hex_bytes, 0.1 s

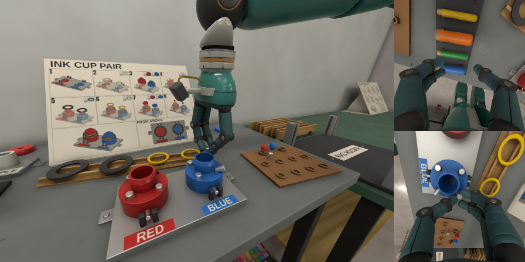R 28 127 257, -3 100 6, -58 -7 81, 1, tips 0 -11 145, 12 11 147, -12 4 145. L -342 94 73, -2 100 -2, 76 2 65, 53, tips 0 36 146, 12 -35 146, -12 -35 146. Base. Head -23 20. Camera 209, 0 34 94, 100 0 0

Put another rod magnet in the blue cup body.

800800800800800800FFD80080080080080080080080080080080080080080080093B800800800800800800800800800800800800800800
